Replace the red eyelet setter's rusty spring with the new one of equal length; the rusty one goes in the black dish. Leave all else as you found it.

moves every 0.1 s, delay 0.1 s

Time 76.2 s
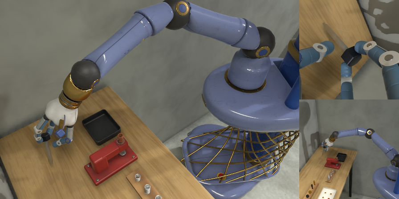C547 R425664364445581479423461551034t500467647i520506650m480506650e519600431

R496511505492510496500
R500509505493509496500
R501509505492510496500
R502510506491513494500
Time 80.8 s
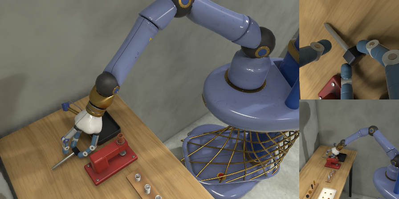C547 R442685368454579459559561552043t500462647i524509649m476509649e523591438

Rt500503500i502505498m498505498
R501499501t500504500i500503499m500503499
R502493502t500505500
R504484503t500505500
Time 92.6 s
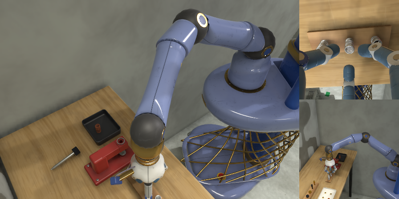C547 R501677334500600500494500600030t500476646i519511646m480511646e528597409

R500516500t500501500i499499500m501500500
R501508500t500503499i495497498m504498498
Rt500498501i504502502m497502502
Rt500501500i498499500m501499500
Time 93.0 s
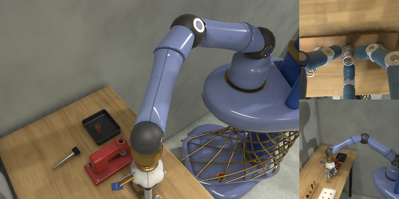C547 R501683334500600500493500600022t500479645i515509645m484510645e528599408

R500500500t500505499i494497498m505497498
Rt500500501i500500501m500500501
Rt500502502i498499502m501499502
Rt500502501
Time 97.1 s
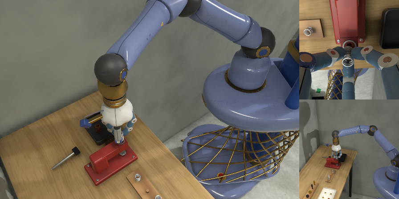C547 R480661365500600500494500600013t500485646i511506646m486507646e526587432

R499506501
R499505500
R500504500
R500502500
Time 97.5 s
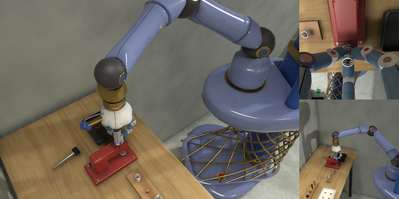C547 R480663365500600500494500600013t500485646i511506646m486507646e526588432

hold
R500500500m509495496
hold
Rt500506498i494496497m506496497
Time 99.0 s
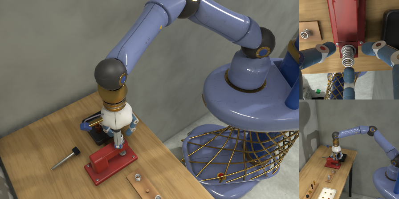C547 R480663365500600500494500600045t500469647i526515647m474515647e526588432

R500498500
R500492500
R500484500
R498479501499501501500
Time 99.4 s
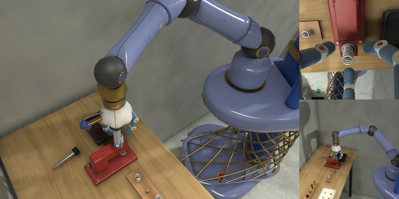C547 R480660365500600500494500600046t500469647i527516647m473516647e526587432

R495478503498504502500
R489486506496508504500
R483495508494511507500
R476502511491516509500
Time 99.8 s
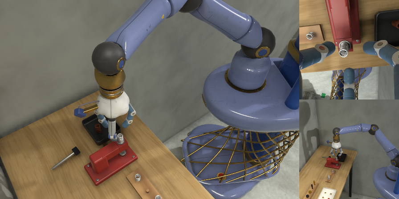C547 R475654367493600495504506600046t500469647i527515647m473516647e528584435

R472506513488519510500
R470510513485520510500
R470514512484521510500e505494521
R472519510483521509500e504495517
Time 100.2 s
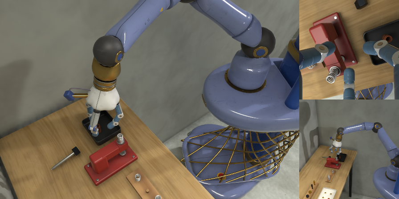C547 R461658372476595479531528591046t500469647i527515647m473516647e530581444

R475522507482520508500
R478525505481519508500
R481527503480518507500
R486526501482515506500
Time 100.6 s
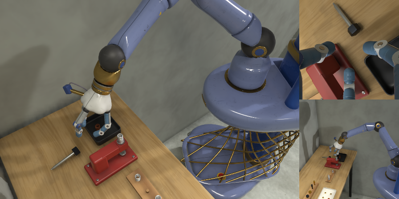C547 R451668373459584464550554568046t500469647i527515647m473516647e529581448

R489524500485512504500
R493517500489508503500
R495512500492506502500
hold
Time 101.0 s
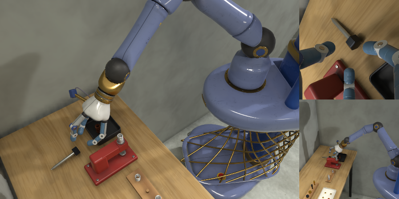C547 R447676373450575457556566550046t500469647i527515647m473516647e529581443

R500502500
R500500500499500500500
hold
hold
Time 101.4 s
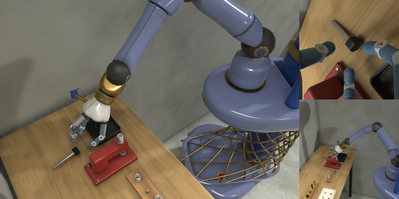C547 R447677373450574456557567548046t500469647i527515647m473516647e529582443

R496505497
R492511493
R489516491
R488516491
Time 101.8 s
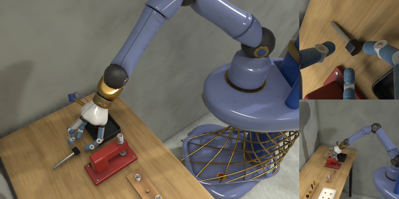C547 R444681370450575456557567548046t500469647i527515647m473516647e526586441

R489514492
R492510494
R496505497
hold
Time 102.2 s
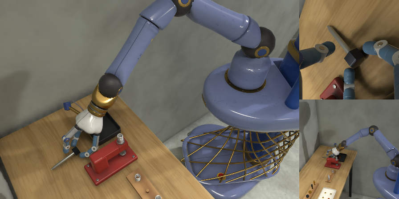C547 R441686367450575456557567548046t500469647i527515647m473516647e523591439

hold
R500500500
hold
Ri491495502m509495502
hold
Ri490494501m510494501
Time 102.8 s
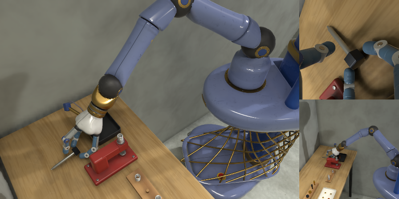C547 R441686367450574456557567548042t500469647i524514648m476514648e523591438

Ri487492497m512492498
Ri485492496m514492497
Ri485494495m515493496
R500499500i486497496m515496496
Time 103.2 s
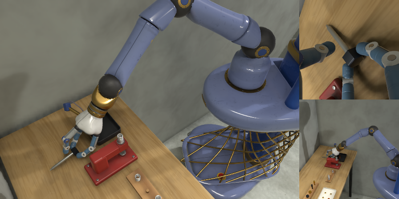C547 R441686367450574456557567548033t500469647i520507650m479508650e523591438

Ri486499496m515498495
hold
hold
R498497501504497502500
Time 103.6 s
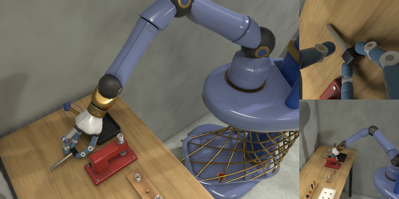C547 R441686367450574456557567548033t500469647i520507650m480508651e523591438

R496495502509493503500
R495494503513489504500
R493492504516486505500
R493492504515485504500
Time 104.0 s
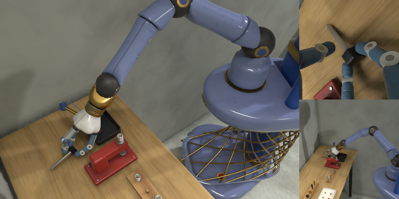C547 R439684369451578461546561564033t500469647i520508650m480508651e521594441

R493493503513487504500
R494495503510490503500
R496495501509491503500
R495494501510489504500
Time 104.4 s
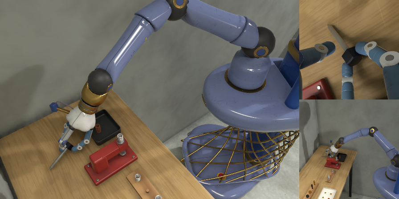C547 R436681370453582467530550581033t500469647i520508650m480508651e520597442

R494493501511487505500
R494494501511487504500
R494494501509489503500
R494495500508490503500
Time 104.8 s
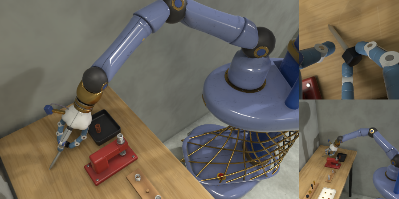C547 R433679370454584471510538592033t500469647i520508650m480508651e519599441

R495495500508490504500
R494494500510487505500
R493493499511485505500
R494494499510487504500
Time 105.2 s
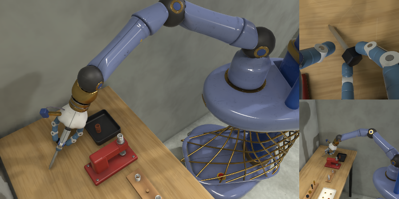C547 R431677370454585474491525596033t500469647i520508650m480508651e518602439

R496495499508490504500
R496494498508490504500
R495493497509488504500
R494492496510486505500
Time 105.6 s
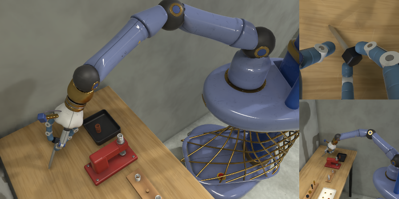C547 R428675370453585477473511596033t500469647i520507650m480508651e517603437

R495493496511485506500
R496494497509488505500
R496494498507490504500
R497493496508489504500
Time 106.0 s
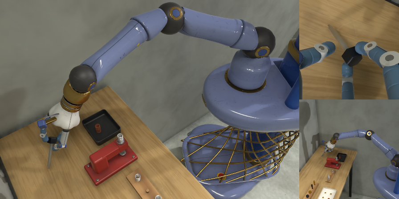C547 R426672368451585479454495589033t500469647i520507650m480508651e517604434

R497491494510487505500
R497489494511486506500
R497488494511486506500
R498489495509489505500
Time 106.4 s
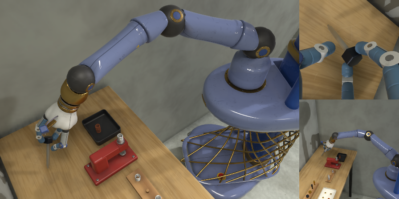C547 R425668366448584482439479576033t500469647i520507650m480508651e518604431

R499491496507491503500
R501488496508490504500
R506484494510488505500
R516479495512487506500
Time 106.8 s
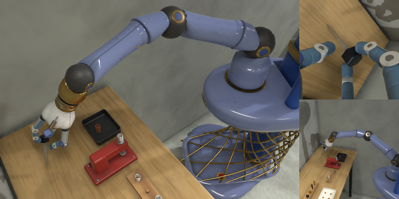C547 R425663364446582483429466562033t500469647i520507650m480508651e519602429

R525474497512487506500
R533470497513486505500
R538469497513485505500
R541470497513486505500
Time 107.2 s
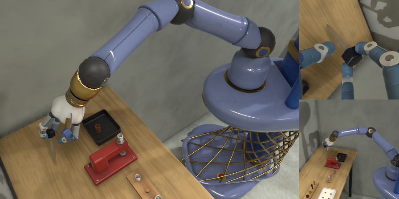C547 R436652362441580486423449538033t500469647i520507650m480508651e526587434

R542472498513487504500
R544476497512489502500
R546480498511490501500
R548483497510491501500
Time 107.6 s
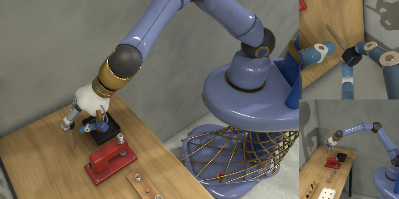C547 R454641362438578489422439513033t500469647i520507650m480508651e537573437

R549487497509492500500
R547490497507494499500
R541491498506495499500
R532493498505496499500
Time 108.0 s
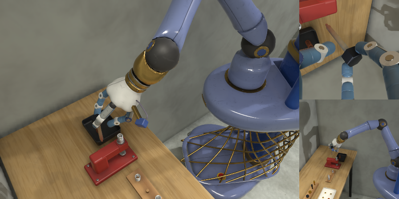C547 R474635361438578491422437496033t500469647i520507650m480508651e548564438

R522495499504497499500
R511498500
hold
hold
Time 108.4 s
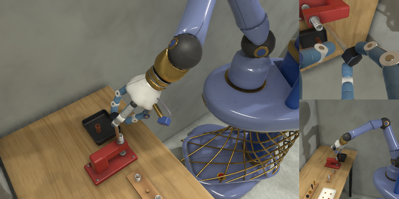C547 R482634361438578493422438490033t500469647i520507650m480508651e551562438

hold
R501502505500500501500
R502505511500500503500
R502507512500500504500
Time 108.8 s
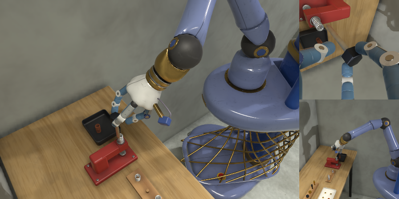C547 R482635363438578493423437490033t500469647i520507650m480508651e553561439

R501509509
R500511504501500501500
R500512502
R500514500
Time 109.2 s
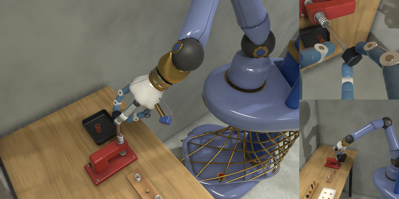C547 R483639366435576493425435490033t500469647i520507650m480508651e553560439

R500515500
R500516500
R500516500
R501518501
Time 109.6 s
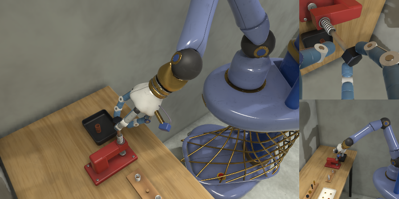C547 R483646366435576493425435490033t500469647i520507650m480508651e550562438

R501520501
R500521500
R499520500
R500517500
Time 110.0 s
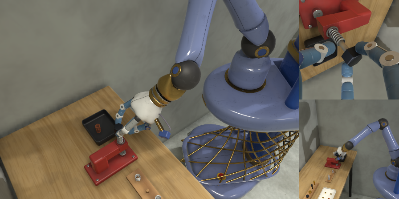C547 R483655366435576493425435490033t500469647i520507650m480507650e546565436

R501511500
R501505500
R500502500
hold
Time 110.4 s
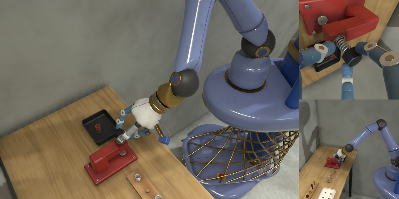C547 R483659366435576493425435490033t500469647i520508650m480508651e545566435

hold
Ri490498497m511498496
Ri496499499m504499499
Ri501500500m499500500
Rt500498500i501501500m499501500
Rt500497500i501501500m499501500
Rt500496500i502502499m498502499
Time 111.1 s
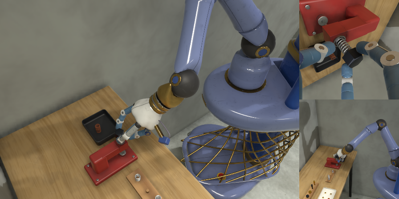C547 R483659366435576493425435490037t500468647i521509651m478509651e545567435

Rt500494500i504504499m496504499
Rt500492500i508507497m492507497
Rt500496500
Rt500499500i505504498m496504498
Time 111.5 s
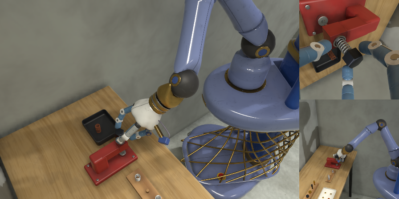C547 R483659366435576493425435490050t500461647i526513649m473513649e545567435

R501499501t500503500i501502499m500502499
R505493501t500504500
R511486501t500505500m501500499
R519478502t500505500
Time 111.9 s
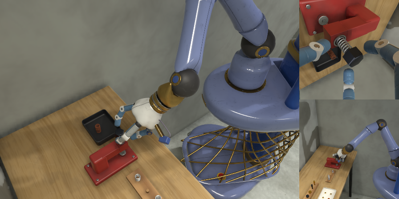C547 R484657366435576493425435490052t500463647i528516647m471516647e548564435

R524471502t500504500
R526468502
R525470502
R519476502
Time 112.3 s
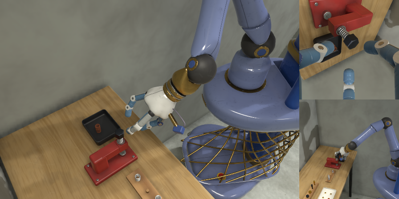C547 R494645367435576493425435490049t500468647i528516647m472516647e562556438

R513484501
R507492500
hold
hold
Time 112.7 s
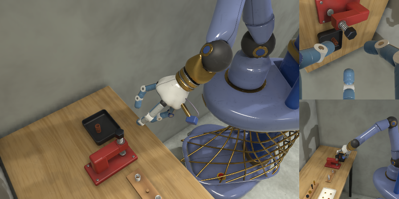C547 R499639367435576493425435490049t500468647i528516647m472516647e567554439

hold
hold
hold
hold
